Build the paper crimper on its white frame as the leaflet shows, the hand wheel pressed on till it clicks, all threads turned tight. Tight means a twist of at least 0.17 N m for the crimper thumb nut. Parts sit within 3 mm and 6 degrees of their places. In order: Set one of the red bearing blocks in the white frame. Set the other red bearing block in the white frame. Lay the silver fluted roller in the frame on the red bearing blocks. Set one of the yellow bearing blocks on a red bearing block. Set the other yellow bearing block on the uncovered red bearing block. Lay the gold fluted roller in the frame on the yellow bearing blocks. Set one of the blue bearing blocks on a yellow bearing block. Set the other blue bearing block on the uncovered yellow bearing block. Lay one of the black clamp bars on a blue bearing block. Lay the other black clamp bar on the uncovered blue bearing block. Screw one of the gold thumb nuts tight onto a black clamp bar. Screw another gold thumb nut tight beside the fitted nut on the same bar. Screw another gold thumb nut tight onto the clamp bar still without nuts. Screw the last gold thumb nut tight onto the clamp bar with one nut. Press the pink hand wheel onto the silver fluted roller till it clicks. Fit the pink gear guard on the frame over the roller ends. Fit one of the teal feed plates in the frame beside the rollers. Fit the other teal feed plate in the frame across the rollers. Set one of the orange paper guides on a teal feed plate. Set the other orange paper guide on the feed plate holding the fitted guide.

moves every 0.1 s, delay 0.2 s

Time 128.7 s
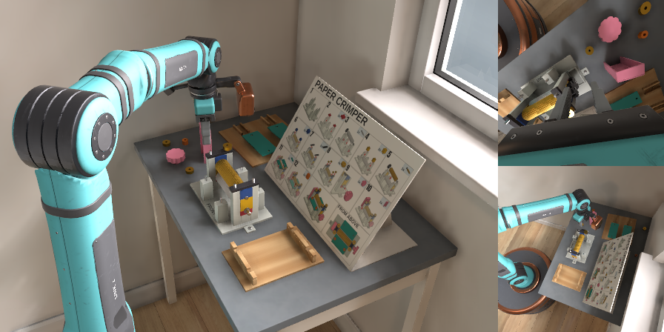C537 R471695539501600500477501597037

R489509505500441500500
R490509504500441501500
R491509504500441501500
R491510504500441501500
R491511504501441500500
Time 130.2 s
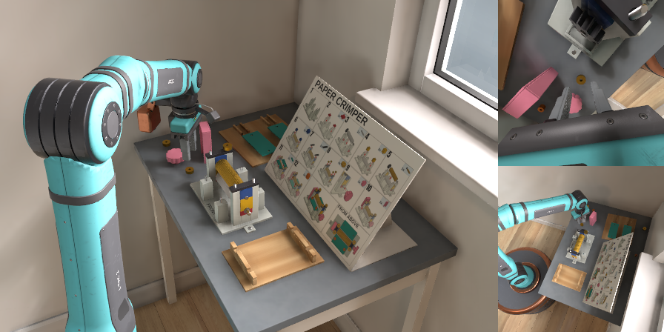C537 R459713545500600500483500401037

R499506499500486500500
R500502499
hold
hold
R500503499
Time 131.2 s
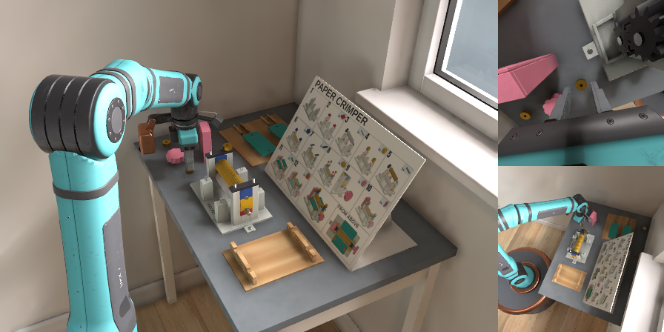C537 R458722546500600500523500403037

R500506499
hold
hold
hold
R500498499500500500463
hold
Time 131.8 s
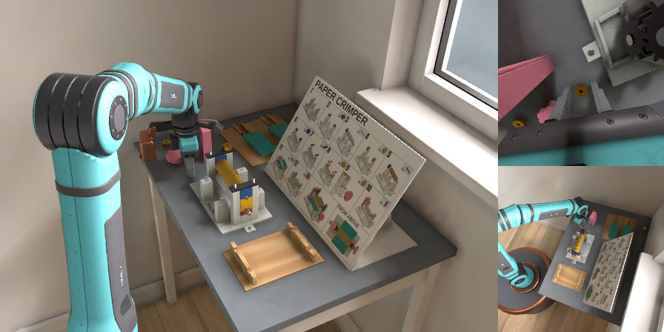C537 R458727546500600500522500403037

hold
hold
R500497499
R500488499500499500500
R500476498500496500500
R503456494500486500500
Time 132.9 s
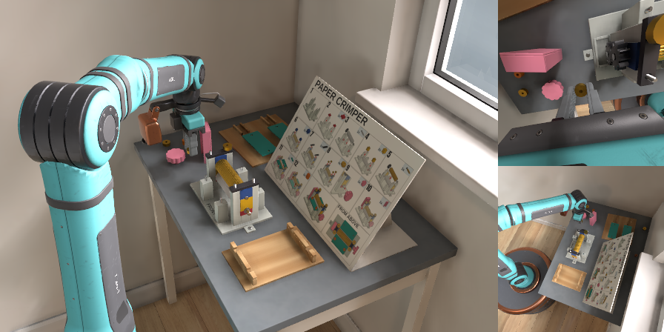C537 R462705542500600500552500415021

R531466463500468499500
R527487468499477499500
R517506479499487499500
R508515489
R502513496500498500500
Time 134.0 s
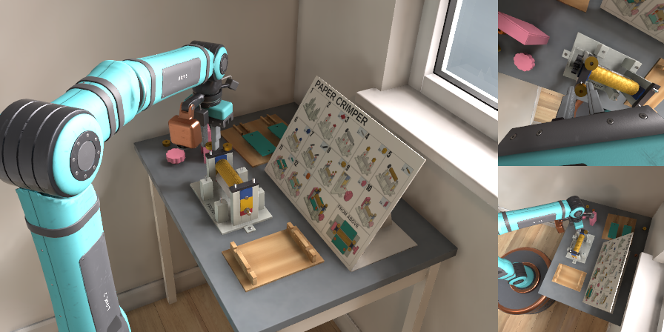C537 R475692525499600500588500453021

R500508499500503500500
R500505499500522500500
R500502499500544500500
R500500499500559500500
R500500499500564500500
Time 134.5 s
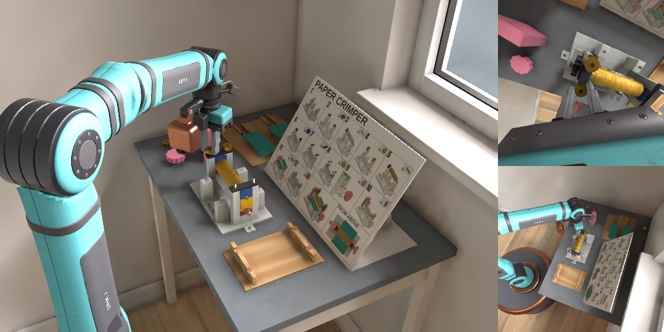C537 R475696526500600500585500447021

R500500499500565500500
R500500499500565500500
R500500499500565500500
R500500499500566500500
R500500499500566500500
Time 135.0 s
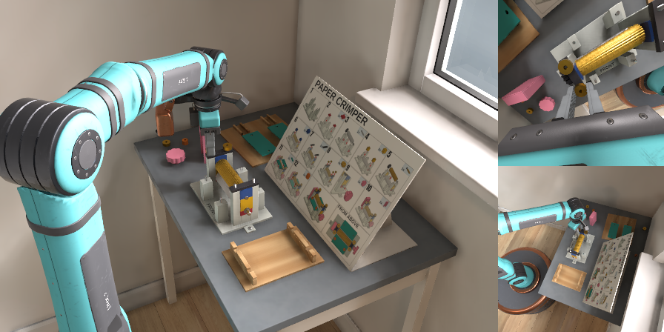C537 R475696525500600500505500400021

R500500499500565500500
R500500498500565500500
R500500499500565500500
R500500499500565500500
R500500499500565500500
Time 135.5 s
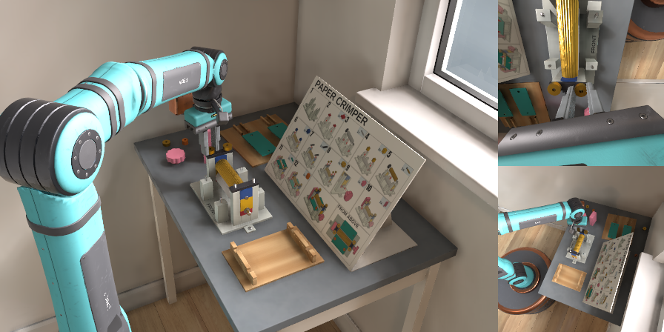C537 R475696525499600500413499452021

R499500499500566500500
R499500499500566500500
R499500499500565500500
R500500499500565500500
R500500499500565500500
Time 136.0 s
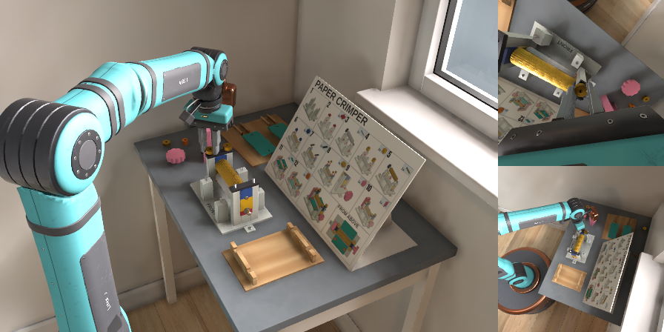C537 R475696525499600500408499540021

R500500499500565500500
R500500499499565500500
R500500499499566500500
R500500499499566500500
R500500499500565500500
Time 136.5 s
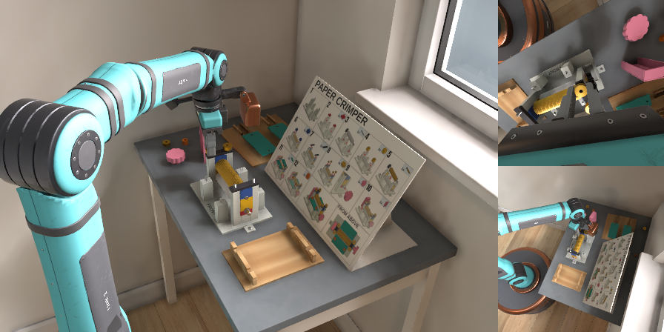C537 R475696525500600500485500599021

R500500499500565500500
R500500499499565500500
R500500499499565500500
R500500499500565500500
R500500499500565500500
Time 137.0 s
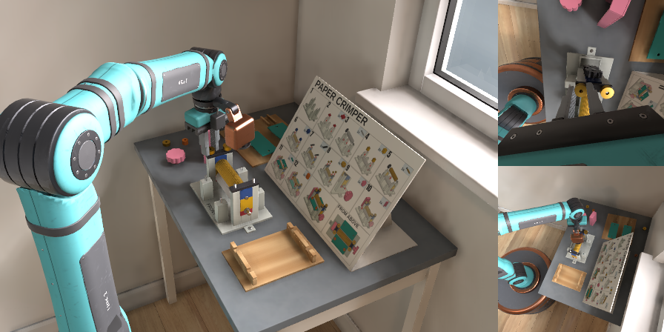C537 R475696526500600500576500565021

R500500499500552500500
R500500499500530500500
hold
hold
hold
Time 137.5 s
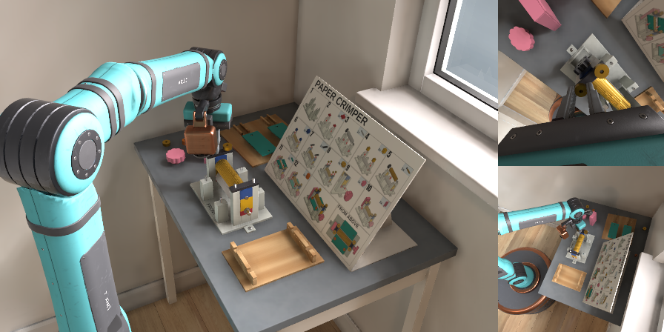C537 R475696526500600500599500486021

R500500499500496500510
R500500499500477500500
R500500499500456500500
R499499498500441500500
R499499498500436500500
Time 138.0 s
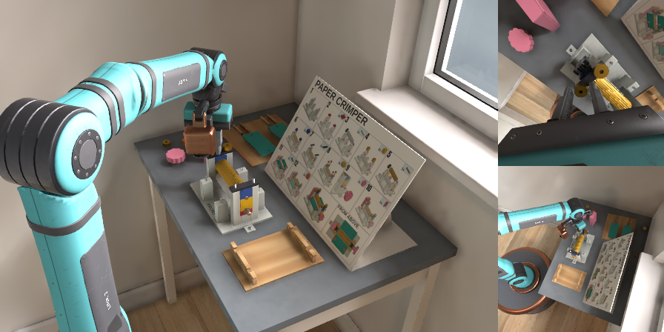C537 R475696526500600500600500492031

R500498499500435500500
R500498499500435500500
R500499499500435500500
R499499498501435500500
R500499499501435500500
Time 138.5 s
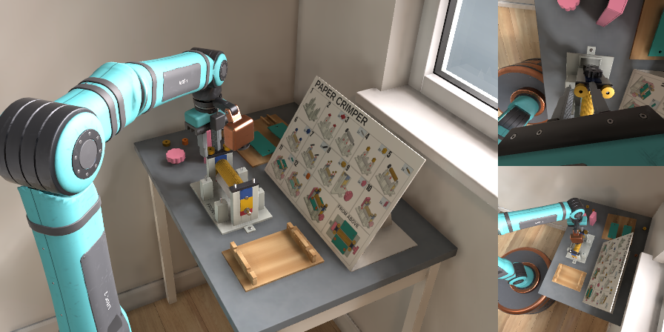C537 R475696526500600499564501577031

R500498499501435500500
R500498499500435500500
R500499499500435500500
R500499499500435500500
R500499499501435500500
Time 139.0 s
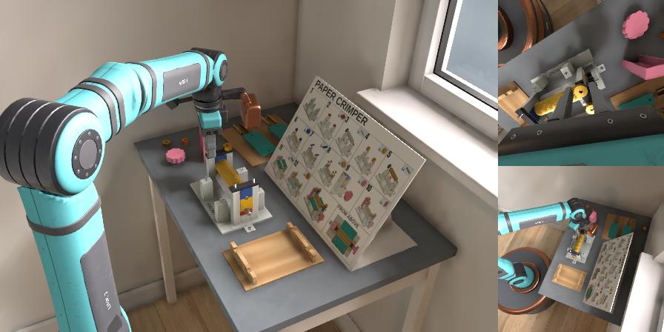C537 R475696526500600500469500595031

R500499498501435500500
R500499498500435500500
R500499499500435500500
R500498499500435501500
R500498499500435501500
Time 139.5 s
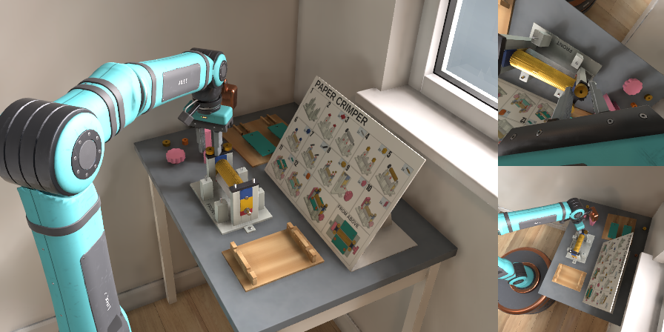C537 R475696525500600499401500514031

R500498499500435501500
R500499499500434500500
R500499499500434500500
R499499499500435500500
R499499499500435500500
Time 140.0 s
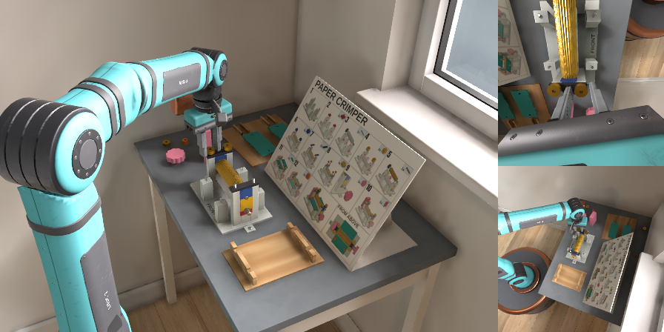C537 R475696526500600499429499430031

R500499499500435500500
R500499499500435500500
R500499499500435500500
R500499499500435500500
R500498499500435500500
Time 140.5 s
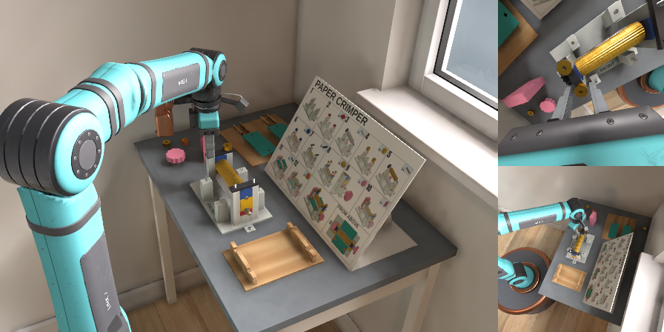C537 R475696525500600500522500402031

R500498499500449500500
R500498499500471500500
hold
hold
hold
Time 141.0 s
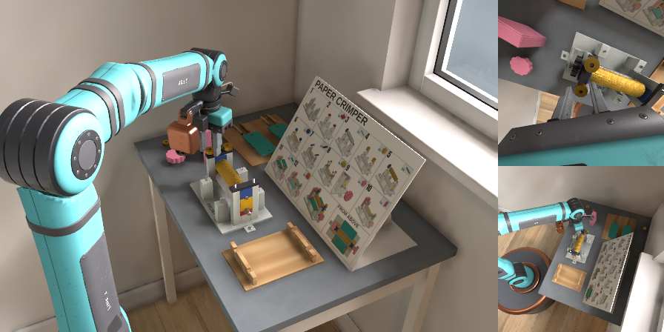C537 R475696525500600500588500452031

R500499499500523500469
R500499499500545500500
R500499499500561500500
R500499499500565500500
R500499499500565500500
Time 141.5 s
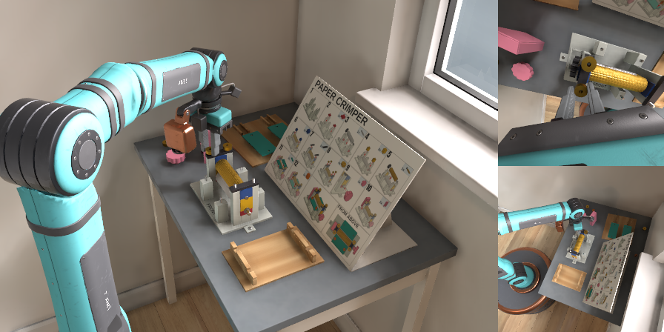C537 R475696526500600500575500434023

R500499499500565500500
R500499499500565500500
R500499499500565500500
R500499499500565500500
R500499499500565500500
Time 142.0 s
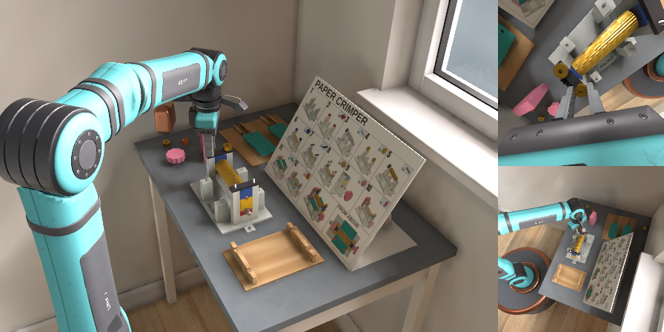C537 R475696525500600500485500401023

R500499499500565500500
R500499499500565500500
R500499499500565500500
R500499499500565500500
R500499499500565500500
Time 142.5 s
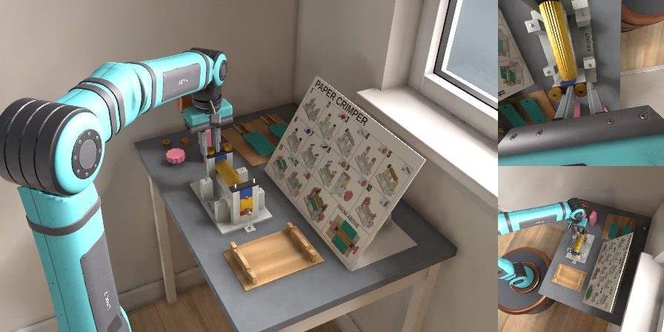C537 R475696525500600499408500461023

R500499499500565500500
R500499499500566500500
R500499499500566500500
R500499499500565500500
R500499499500565499500
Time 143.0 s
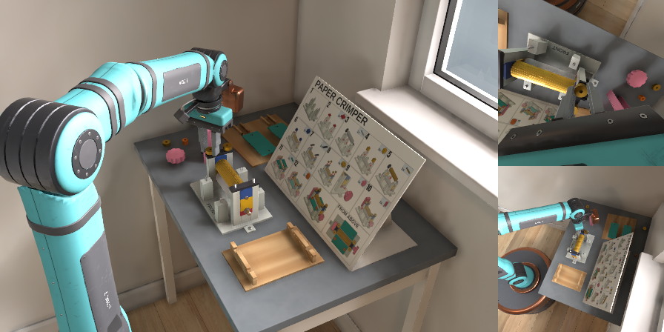C537 R475696525499600500418500557023

R500499499500565499500
R500499499500565500500
R500499499500565500500
R500499499500565500500
R500499499500565500500
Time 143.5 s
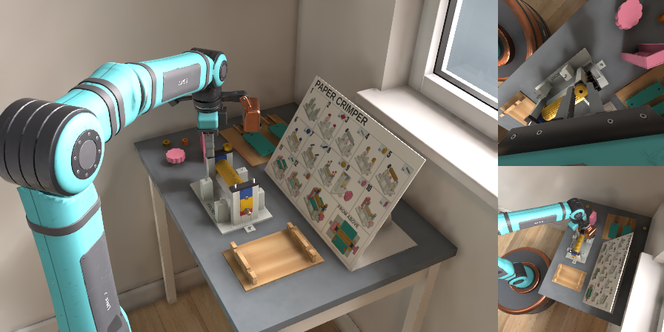C537 R475696525500600500506500600023

R500499499500565500500
R500499499500565500500
R500499499500565500500
R500499499500565500500
R500499499500551500500
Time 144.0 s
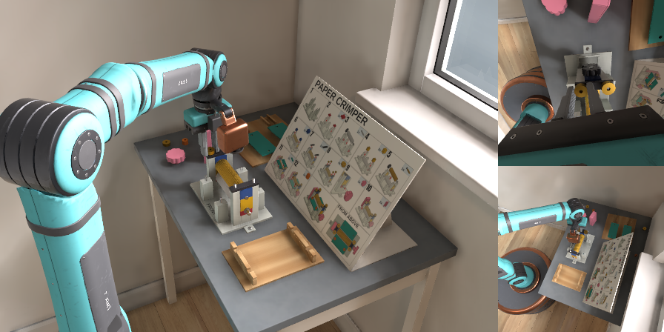C537 R475696526500600500588500548023

R500499499500529500500
R500499499500511500500
hold
hold
R500499499500496500510
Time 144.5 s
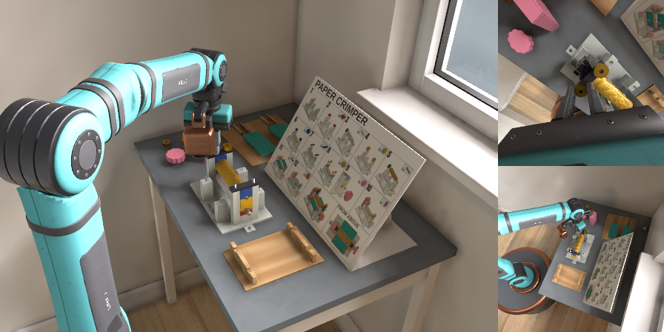C537 R475696526500600500599500484023

R500499499500477500508
R500499499500456500500
R500499498500441500500
R499499498500436500500
R499499499500435500500
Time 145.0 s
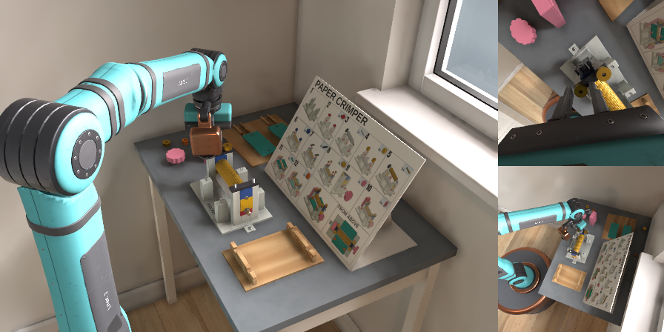C537 R475696526500600500600500508031

R499498499500435500500
R500498499500435500500
R500499499500435500500
R500499499501435500500
R500499499501435500500
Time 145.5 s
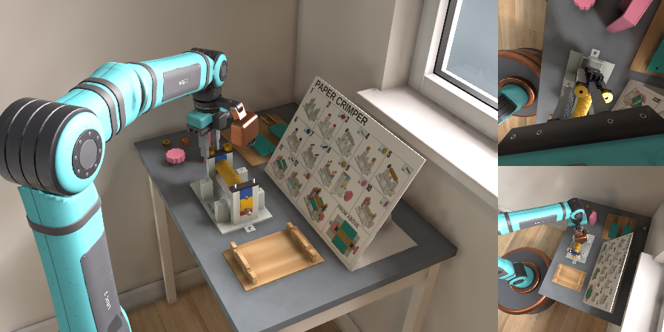C537 R475696526499600499547501588031

R500498498501435500500
R500499498500435500500
R500499499500435500500
R500499499501435500500
R500498499501435500500
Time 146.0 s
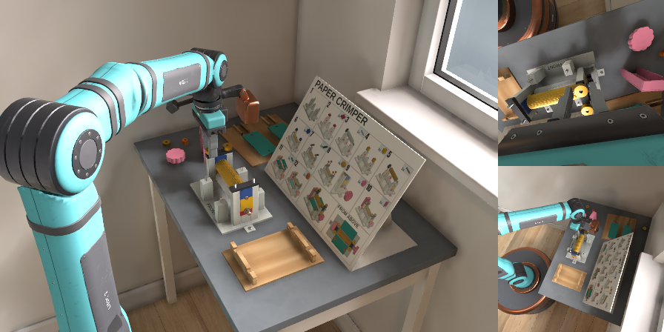C537 R475696525500600499450500587031

R500498498501435500500
R500499499500435500500
R500499499500435500500
R500499499500435500500
R500499499500435501500
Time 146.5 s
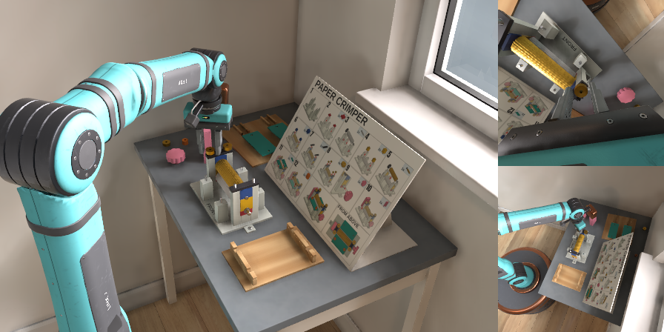C537 R475696525500600500400500503031

R500499499500435501500
R500499499500435500500
R500498499500435500500
R499498499500435500500
R500499499500435500500
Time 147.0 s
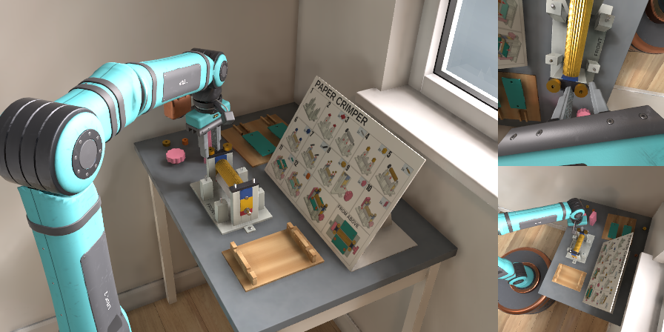C537 R475697525500600500444500417031

R500499499500435500500
R500499499500435500500
R500499499500435500500
R500499499500435500500
R500499499500449500500
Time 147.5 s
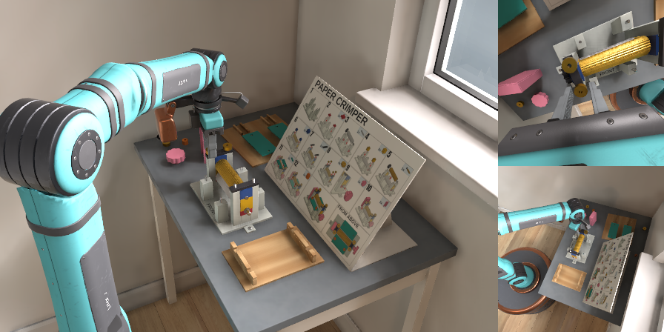C537 R475696525500600500541500409031

R499498499500471500500
R499498499500489500500
hold
R500499499
R500499499500501500469
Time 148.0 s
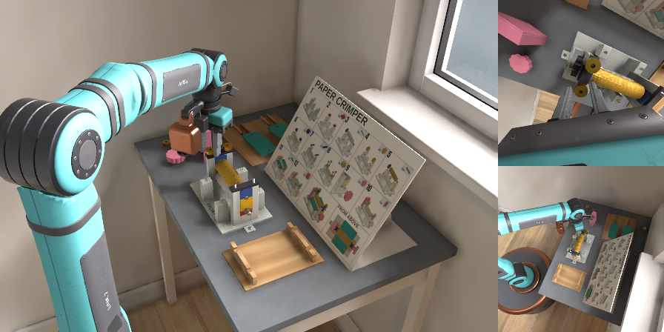C537 R475696525500600500588500453031

R500499499500515500500
R500499499500536500500
R500499499500554500500
R500499499500563500500
R500499499500565500500
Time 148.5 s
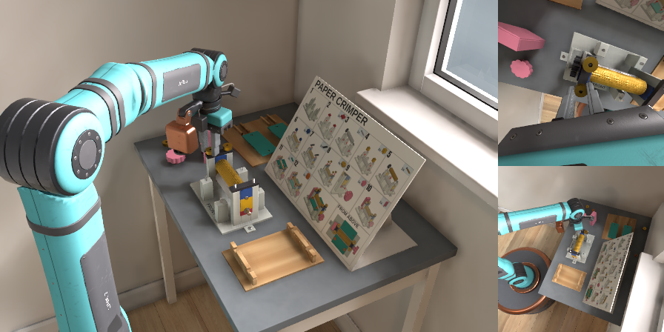C537 R475696525500600500579500439021

R500499499500565500500
R500499499500565500500
R500499499500565500500
R500499499500565500500
R500499499500565500500
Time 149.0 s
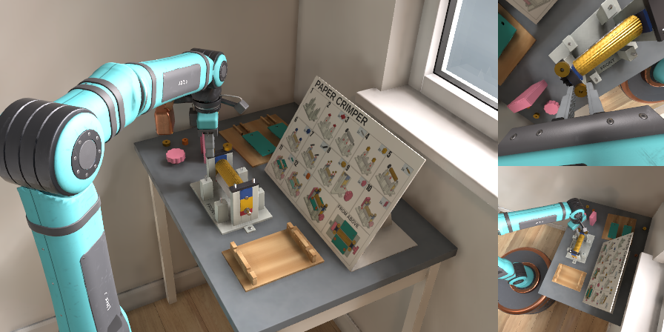C537 R475696525500600500493500400021

R500499499500565500500
R500499499500565500500
R500499499500565500500
R500499499500565500500
R500499499500565500500
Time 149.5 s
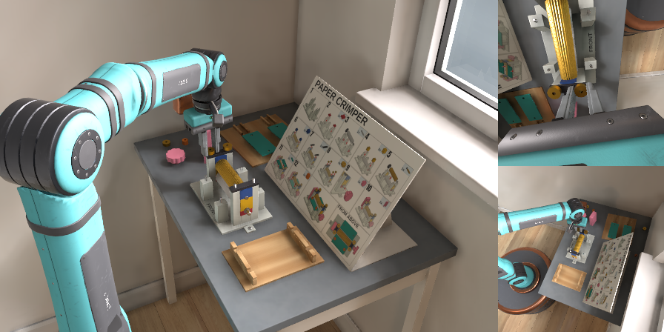C537 R475696525500600500407500463021

R500499499500565500500
R500499499500565500500
R500499499500566500500
R500499499500566500500
R500499499500565500500
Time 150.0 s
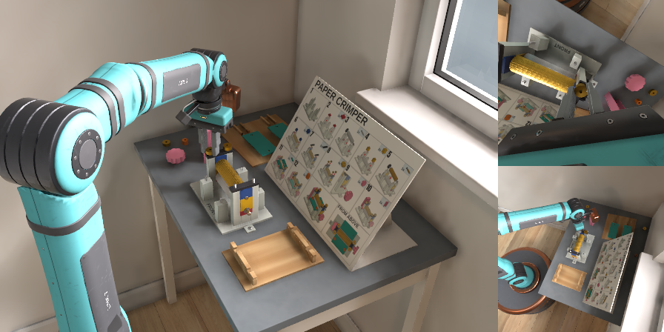C537 R475697525500600500414500550021

R500499499500565500500
R500499499500565500500
R500499499500565500500
R500499499500565500500
R500499499500565500500
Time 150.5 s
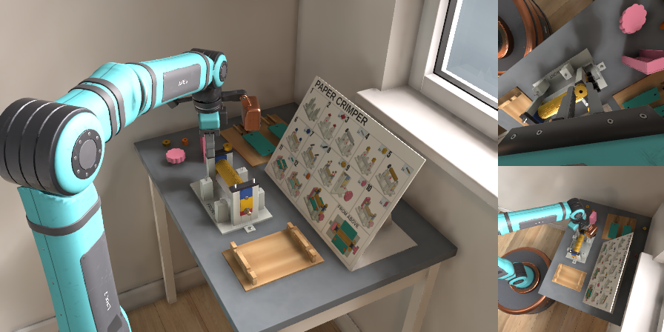C537 R475697525500600500498500600021

R500499499500565500500
R500499499500565500500
R500499499500565500500
R500499499500565500500
R500499499500559500500
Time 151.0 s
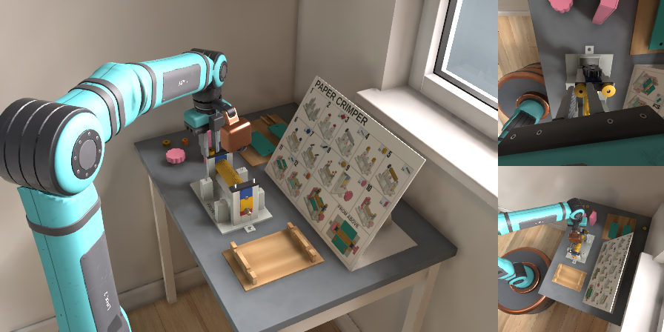C537 R475697525500600500583500555021

R500499499500538500500
R500499499500518500500
hold
hold
hold
